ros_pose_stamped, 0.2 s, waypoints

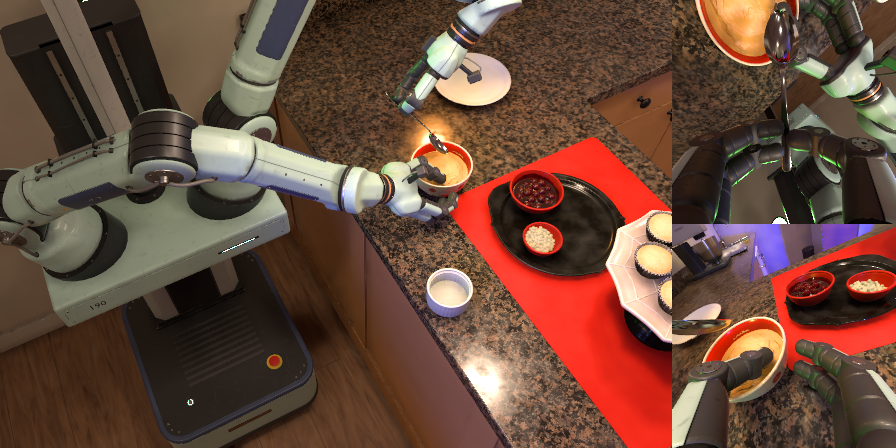R 300 571 976, -4 83 -55, 92 -19 -35, 27, tips 0 -26 176, 15 23 178, -15 23 178. L 166 543 1118, -6 -64 -77, 75 -54 38, 2, tips 0 14 159, 15 -9 160, -15 -11 159. Camera 978 26 2047, -54 23 -81, 45 89 -4
right_pose: {position: {x: 0.3002, y: 0.5709, z: 0.9755}, orientation: {x: -0.732, y: -0.490, z: -0.246, w: 0.405}}
right_gripper: {position: 0.0265}
right_thumb: {thumb_x: 0.0000, thumb_y: -0.0255, thumb_z: 0.1764}
right_index: {index_x: 0.0152, index_y: 0.0235, index_z: 0.1780}
right_middle: {middle_x: -0.0152, middle_y: 0.0235, middle_z: 0.1780}
left_pose: {position: {x: 0.1659, y: 0.5427, z: 1.1181}, orientation: {x: 0.860, y: 0.379, z: -0.168, w: 0.297}}
left_gripper: {position: 0.0019}
left_thumb: {thumb_x: 0.0000, thumb_y: 0.0144, thumb_z: 0.1585}
left_index: {index_x: 0.0152, index_y: -0.0089, index_z: 0.1602}
left_middle: {middle_x: -0.0152, middle_y: -0.0110, middle_z: 0.1590}

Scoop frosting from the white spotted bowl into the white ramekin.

right_pose: {position: {x: 0.3002, y: 0.5707, z: 0.9756}, orientation: {x: -0.732, y: -0.490, z: -0.246, w: 0.406}}
right_gripper: {position: 0.0263}
right_thumb: {thumb_x: 0.0000, thumb_y: -0.0252, thumb_z: 0.1763}
right_index: {index_x: 0.0152, index_y: 0.0236, index_z: 0.1779}
right_middle: {middle_x: -0.0152, middle_y: 0.0236, middle_z: 0.1779}
left_pose: {position: {x: 0.1659, y: 0.5428, z: 1.1182}, orientation: {x: 0.860, y: 0.379, z: -0.167, w: 0.297}}
left_gripper: {position: 0.0000}
left_thumb: {thumb_x: 0.0000, thumb_y: 0.0119, thumb_z: 0.1570}
left_index: {index_x: 0.0152, index_y: -0.0074, index_z: 0.1594}
left_middle: {middle_x: -0.0152, middle_y: -0.0097, middle_z: 0.1584}
